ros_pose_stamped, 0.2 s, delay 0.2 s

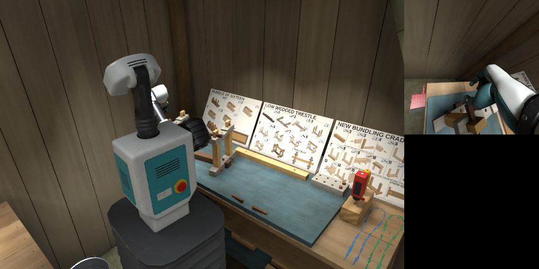R 643 -399 258, 3 -1 -100, 89 -45 3, 15, tips 15 26 124, 15 68 126, 6 43 74, -10 40 66, -21 39 59. Base. Camera -743 345 960, 71 -53 -47, -62 -78 -7
pose: {position: {x: 0.6425, y: -0.3993, z: 0.2577}, orientation: {x: 0.852, y: 0.523, z: 0.009, w: 0.010}}
gripper: {position: 0.0150}
thumb: {thumb_x: 0.0147, thumb_y: 0.0257, thumb_z: 0.1242}
index: {index_x: 0.0149, index_y: 0.0683, index_z: 0.1257}
middle: {middle_x: 0.0064, middle_y: 0.0432, middle_z: 0.0736}
ring: {ring_x: -0.0097, ring_y: 0.0404, ring_z: 0.0659}
little: {little_x: -0.0212, little_y: 0.0391, little_z: 0.0591}
base: {forward: 0.0000, left: 0.0000, turn_left: 0.000}

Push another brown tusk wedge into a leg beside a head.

pose: {position: {x: 0.6340, y: -0.4033, z: 0.2574}, orientation: {x: 0.853, y: 0.522, z: 0.010, w: 0.010}}
gripper: {position: 0.0152}
thumb: {thumb_x: 0.0146, thumb_y: 0.0259, thumb_z: 0.1242}
index: {index_x: 0.0147, index_y: 0.0681, index_z: 0.1257}
middle: {middle_x: 0.0062, middle_y: 0.0432, middle_z: 0.0735}
ring: {ring_x: -0.0098, ring_y: 0.0405, ring_z: 0.0660}
little: {little_x: -0.0215, little_y: 0.0398, little_z: 0.0583}
base: {forward: -0.0001, left: 0.0000, turn_left: 0.000}
